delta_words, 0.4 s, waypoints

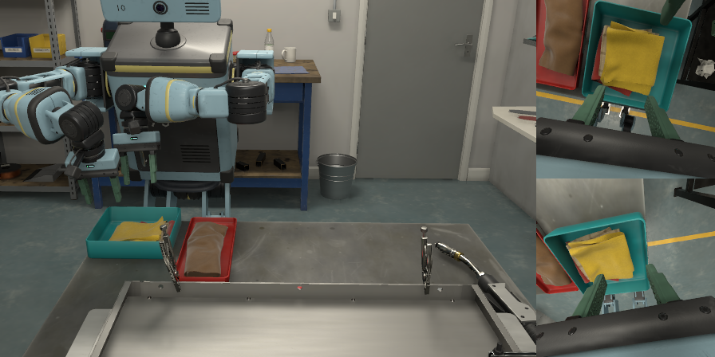R -389 515 1193, 6 97 25, -100 7 -3, 59. L -327 515 1310, 7 96 -28, -100 8 2, 59. Base. Camera 659, 0 36 93, 100 -1 0

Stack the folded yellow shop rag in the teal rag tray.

R left 52 up 28 away 11 tipnear 1 ccw 3 tipleft 2 open 22 L right 66 up 29 away 16 tipaway 2 cw 1 tipleft 2 open 22 B500500500
